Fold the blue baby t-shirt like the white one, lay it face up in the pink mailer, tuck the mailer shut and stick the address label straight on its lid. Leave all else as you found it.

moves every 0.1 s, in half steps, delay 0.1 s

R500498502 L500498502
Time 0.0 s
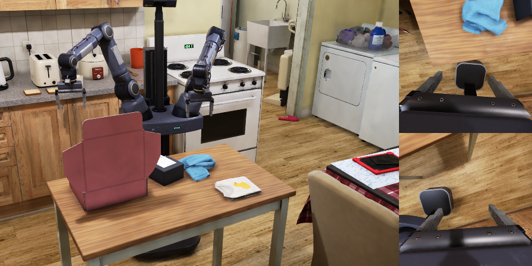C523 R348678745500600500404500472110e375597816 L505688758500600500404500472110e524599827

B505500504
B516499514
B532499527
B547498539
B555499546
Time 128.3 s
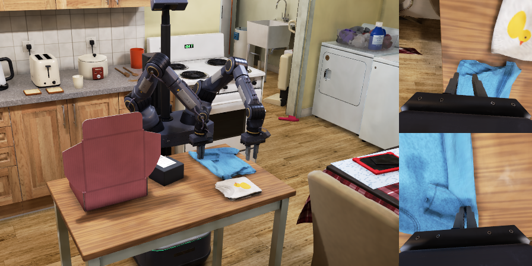C523 R508734730501600500413501451005e456616727 L567719703499600500413499451032e549625771

hold
R498500502
hold
R496500501
R490500497
R485500494
R483500492
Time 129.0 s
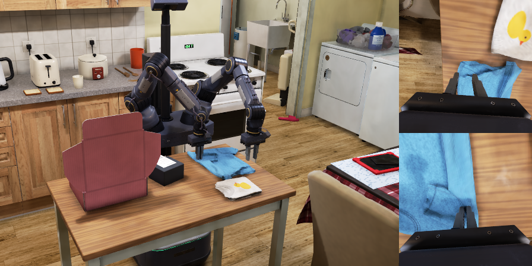C523 R506734729500600500413500451005e455616726 L567719703499600500413499451032e549625771

R483500494
R483500494
R485500494
R485500492
R485500494
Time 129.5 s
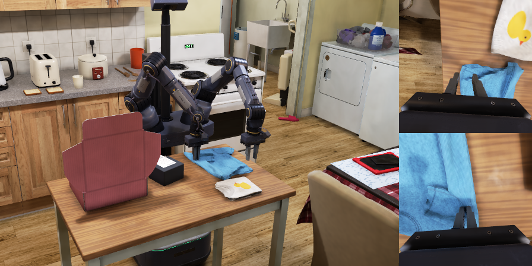C523 R502734727501600500413501451005e452615726 L567719703499600500413499451032e549625771

R483500494
R483500494
R483500492
R487500496
hold
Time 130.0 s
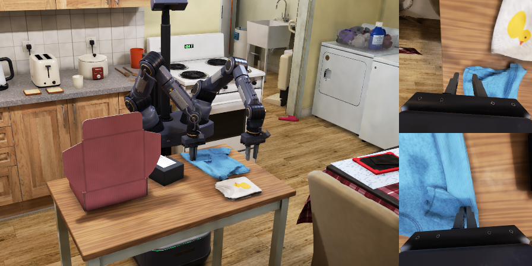C523 R499734725500600500413501451005e449614725 L567719703499600500413499451032e549625771

R498500500
hold
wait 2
R500486502
R503470504500500500504
R504460503
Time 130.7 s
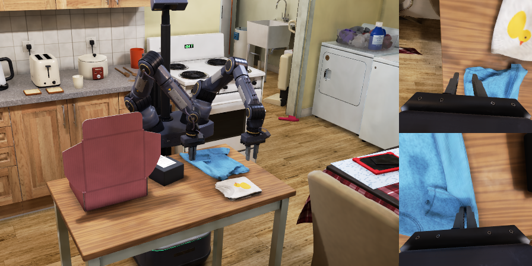C523 R498732725500600500413500451005e448614725 L567719702499600500413499451032e549625771

R507460505500498500506
R509466507
R511476511500498500509
R516482512498496500500
R520484515498494500503
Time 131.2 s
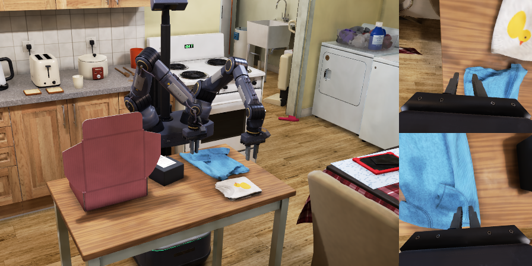C523 R501724726500600500414500449014e445610728 L567719703499600500413499451032e549625771

R527484521500494500500
R533484524500494500503
R536486528500492500500
R543486533500492500504
R545490534500494500500
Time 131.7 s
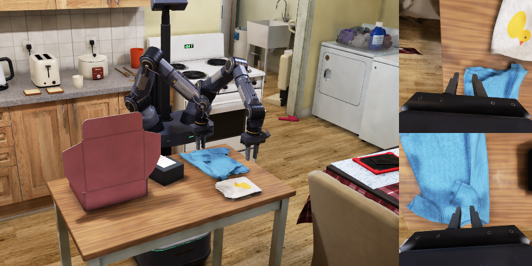C523 R509720731500600500417500444024e449610730 L567719703499600500413499451032e549625771

R554490539500494500503e541514505
R554492541500494500500
R556494543500494500500
R554494541500494500500
R556496541500494500504
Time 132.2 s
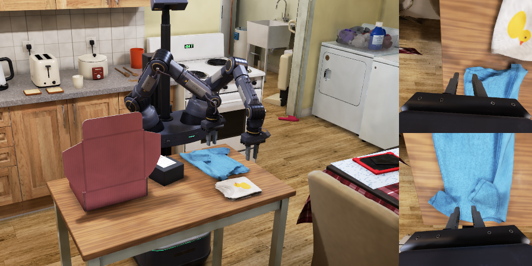C523 R523718741500600500420500440027e459613733 L567719703499600500413499451032e549625771

R552496540
R549498538500496500500
R545498534500496498500
R536500529500496498500
R521498519
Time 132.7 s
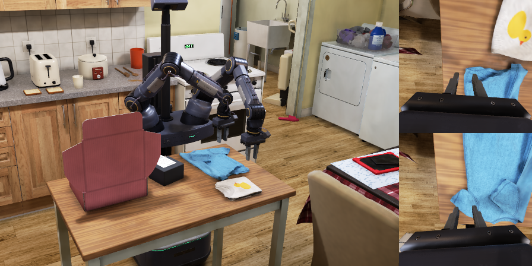C523 R536718750500600500423499437031e471617738 L568719703499600500413499451032e549625771

R507498507500498500503
hold
hold
hold
hold
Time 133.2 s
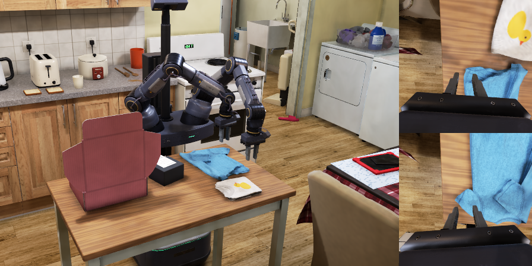C523 R538718752499600500423499436034e473618739 L568719703499600500413499451032e549625771

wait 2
R502510502 L494510503500496498500
R506524503500502500500 L490522503500492498497
R508536503 L485532506500490500500
R510542503 L485536506500488500500
R510544503e525532493 L483540506500486498500
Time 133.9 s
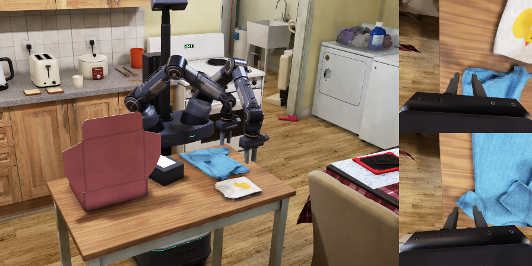C523 R540724752499600500423499436034e476621739 L566724703500600500416500446029e548626769

R513544504500502498500 L483540506500486498500
R510538503 L485534506500488500500
R508530503 L489526506500490500500
R503516504 L492514503
hold
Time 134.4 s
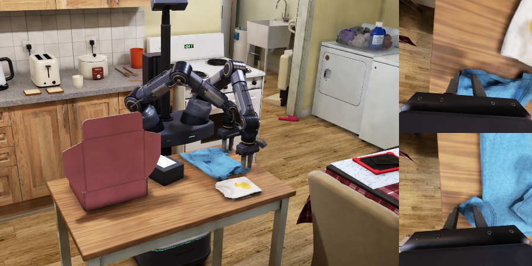C523 R543734753500600500422500437034e482627739 L563733705501600500422501437029e547629767

L498498500500500500497
R498500500 L498498502500500500509
hold
hold
L498498500
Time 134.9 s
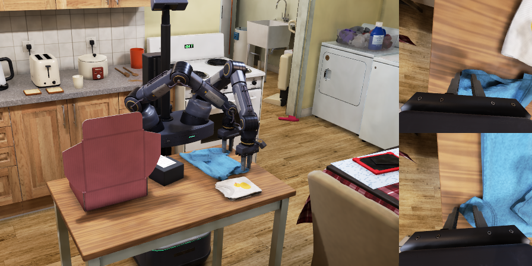C523 R543734753500600500422500437034e482628739 L562734705500600500423500437026e546629766

hold
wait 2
L498500502
R498502500 L498502502
R498504500500500500490 L498506500500500500492
R496506499500500500490 L496506499
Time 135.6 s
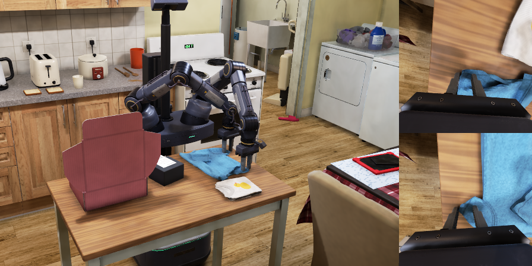C523 R543734753500600500422500437034e482628739 L562734705500600500423500437028e546629766

R494506497502500500490 L494506497500500500490
R491504495 L494506497500500500495
R491504495502500498490 L494506497500500500491
R491506495500500500490 L494504499500500500495
R492504497500500500492 L494504499500500498497
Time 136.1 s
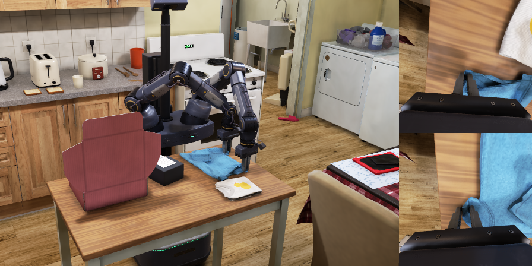C523 R542734752500600500422500437016e482628738 L561735704500600500423500437007e546630765

R491506495 L494504499
R491506495500500500495 L492504497
R489504495500500500500 L492504499
R491504495 L492504499
L494504499
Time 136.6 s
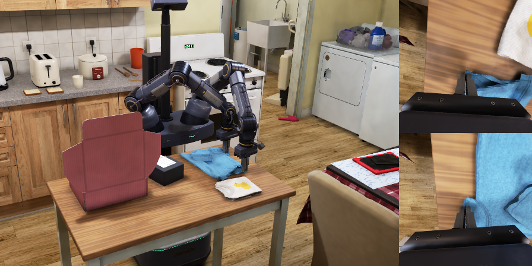C523 R541734751500600500422500437004e481627737 L561735703501600499423500437003e545630765

L496504501500500500490
L496504501
hold
hold
R494498497500500498500 L496498501502500500500
R489490495501500494500 L494494499
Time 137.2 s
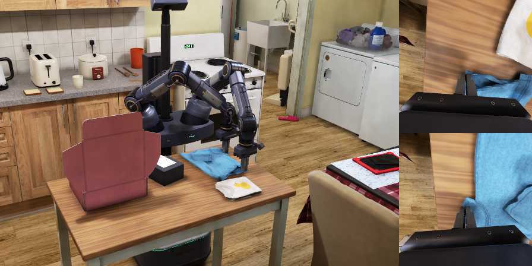C523 R541734751500600500422500437004e480627737 L560735703501600499423500437003e545630765

R489482493501500490500 L494488497504500497500
R489474493501500490500 L494482497
R489472493499500490500 L494480499504500497500
R487474494500502488500 L494482499504500497500
R485476492500502488500 L491484495503500496500
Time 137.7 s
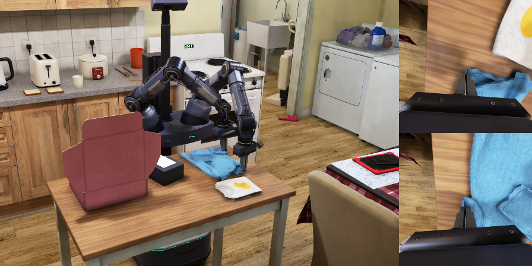C523 R538729749508600500423506437004e474622736 L559731702502600502422503437003e543629765

R484476488500500486500 L491484495503500496500
R482478486500500486500 L489486495503500496500
R480480485500500488500 L489490495505500493500
R478484483501500490500 L487492492507500493500
R473484481501500490500 L487492490507500491500
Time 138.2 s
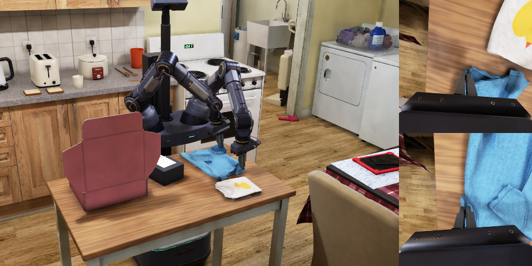C523 R534724745520598500424515437004e465615735 L557728700507600506423509437003e540629763

R471486478501500490500 L487492490507500491500
R469486476501500490500 L485494490507500491500
R466488474501500490500 L482496488507500491500
R467490476501500490500 L482496486507500491500
R469492476501500492500 L484496488507500491500
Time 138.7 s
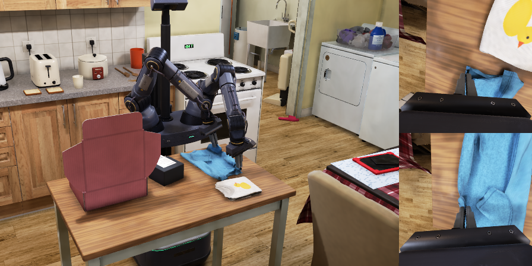C523 R526721739528596500425522437004e454611732 L553727697514598512424519438003e534632759

R469496476501500492500 L487496490509500489500
R471500478501500494500 L489498489511500489500
R471504480501500496500 L487502490510500487500
R473506481502500498500 L489504491510500487500
R475508481502500498500 L489504493510500487500
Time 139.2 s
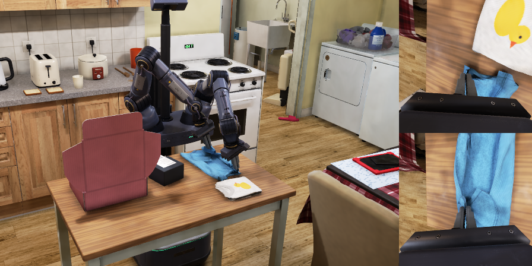C523 R518720733534594501427527437004e444609729 L550727694524595520426531440003e527638753

R475512481502500498500 L487504492512500486500
R478514483502500498500 L489506493510500487500
R480514485502498498500 L491506495509500489500
R480514487 L491506495509500489500
R482516488502500498500 L491506495509500491500
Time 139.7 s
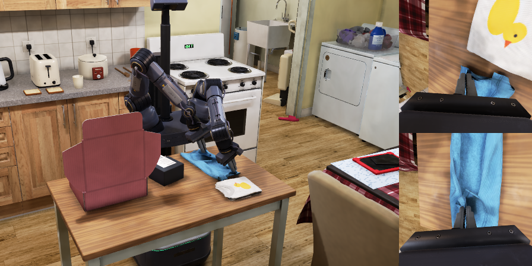C523 R512724728535594503428529437004e439611725 L547729692534590529431545443003e520647749

R483516490 L491506495507500491500
R485514490 L494506497507500491500
R489512491500500498500 L496506499505500493500
R494506497 L498502500503500496500
hold
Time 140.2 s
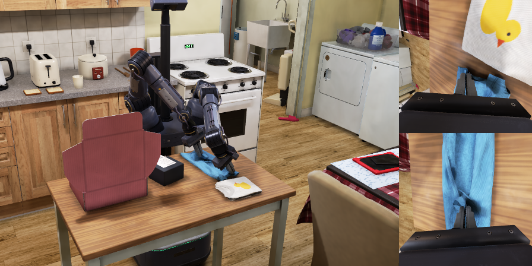C523 R509728725537593503428531438004e437613723 L545730690540585534434553446003e516657745

hold
R500500502
hold
hold
L501500504
R501500504 L503500506
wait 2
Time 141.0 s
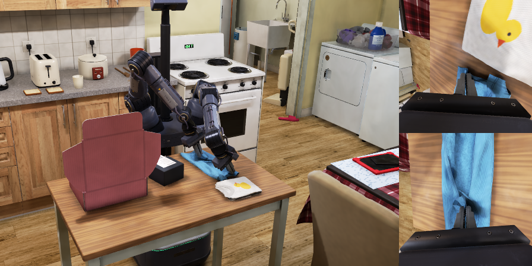C523 R509728725537593503428531438004e437613722 L546731690541585534434553447003e516658745

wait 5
R502502502 L503498504
R502508502 L505500505
R502510502 L505500507
R500510502 L505500507
R500506502 L503500506
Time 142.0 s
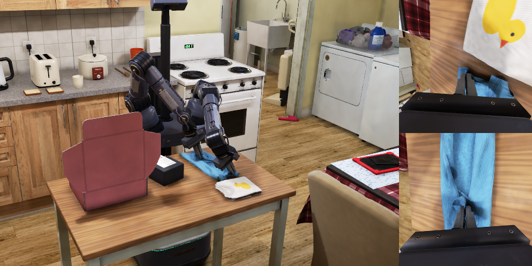C523 R509730725537593503428531438004e438614722 L546731691541585534434553447003e516657745

hold
hold
L501498504
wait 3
R501498504500500500510 L500498502500500500510
R503498504500500500513 L503496504500500500513
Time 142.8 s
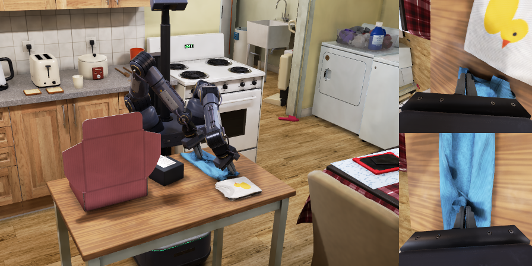C523 R509730725537593503428531438004e439614722 L547731691541585534434553447003e517656746

R505498505 L503496506
R505498505 L503496508
R505496505 L503496506
R503496506 L505494505
hold
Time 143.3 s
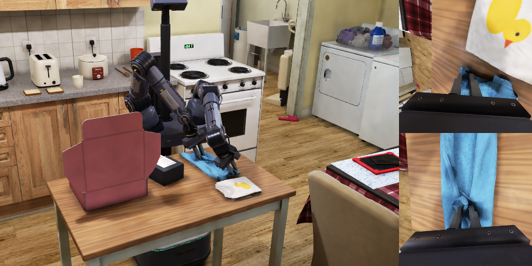C523 R510730725537593503428531438017e440614722 L547730692541585534434553447016e517655746

hold
hold
R493498495500500502500e486510486 L491498495498502500500
R484498488501500504500e477512481 L480498488498502502500
R478496483501500506500e474510483 L473496481496500503500
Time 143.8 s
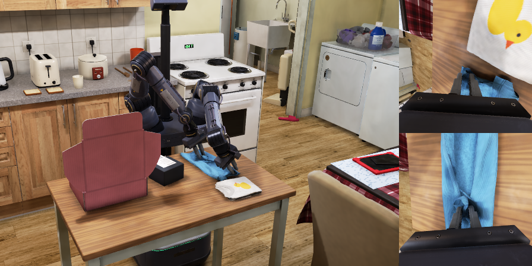C523 R510730725536593504428530438017e439614722 L548730692541585534434553447016e517655746

R478494485501498506500e479504491 L474494483495500505500
R485492490499498510500e490500497 L480488487491500509500
R493490495496500515500 L487484492488500514500
R498484502494500517500 L491482495484500518500
R501476504494500519500 L492478497481500523500
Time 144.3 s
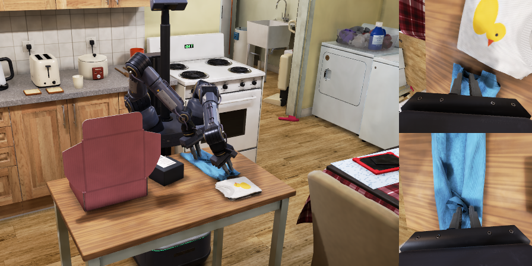C523 R505728722529596504426525437017e436614721 L542728687535589529431546444016e516654746

R499472504495500521500 L494472499479500523500
R501468504493502521500 L494466501479500523500
R499468506494502519500 L496466501483500520500
R499466506494500517500 L498466500485500520500
R499470508496500515500 L498470500486500518500
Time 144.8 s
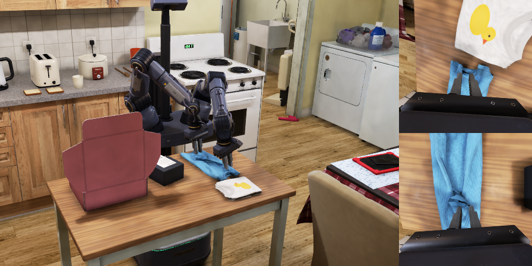C523 R505721722512599499423508437017e440611726 L540721686517598513424521438016e524638753

R499474508495500511500 L500474502490500513500
R499484506497500506500 L500484502493500507500
L498494502
hold
hold
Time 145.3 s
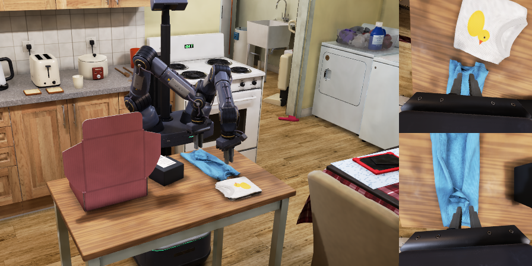C523 R505716724503600496423500437017e442609729 L540716686507600505423509437016e529632757

R504506501502500502503 L499504504500500502510
R510512501502500502505 L497512504499500504525
R516518500502500502500 L497520504497500506500
R516522500504500503508 L497524504495500507540
R514526502504500503500 L497526504493500507528
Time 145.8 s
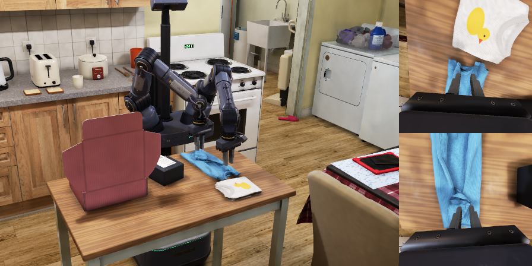C523 R507719723502600497423500437021e444611727 L539719686505600504422506437030e530632757

R510528503504500503500 L497528504495500507500
R506528503 L499530504497500504500
R504530501 L500532502
R502530502 L498530502
R500528502 L498526502
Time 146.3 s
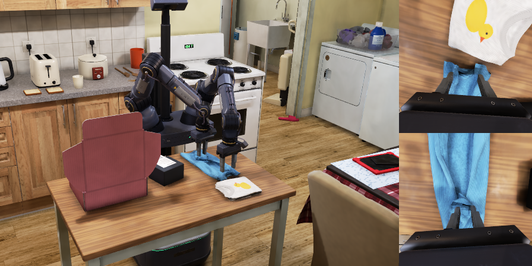C523 R510726723500600501423500437025e450616724 L539727687500600500422500437058e532634757

R498524502 L500522502
R500520502 L500520502
hold
hold
hold
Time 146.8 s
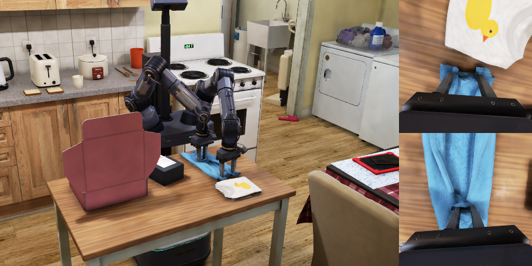C523 R510732723500600501423500437025e454619723 L539732687500600501422500437058e533636756

hold
L498500502
R498502500 L498502502
R498506502 L500506502
R498506502 L500506502
R500506502 L500506502
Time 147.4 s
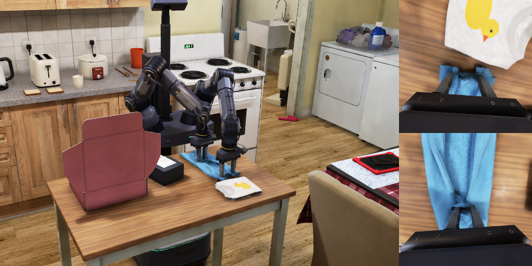C523 R510733723500600501423500437025e454619723 L539733687500600501422500437058e533637756

hold
hold
hold
R498488500 L498488502
R498472500 L498472502
R498462500 L498460502
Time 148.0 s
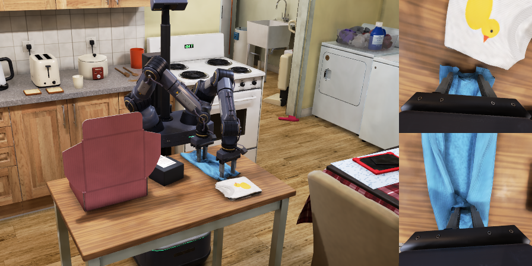C523 R510732723500600501423500437025e454619723 L539733687500600501422501437058e533637756

R498458502 L500456502498498500500
R500460502 L500460502
R498464502 L500464502500500500500
R496472501500492498500 L501470506500508502500
R492478501500482498500 L501476510498518502497
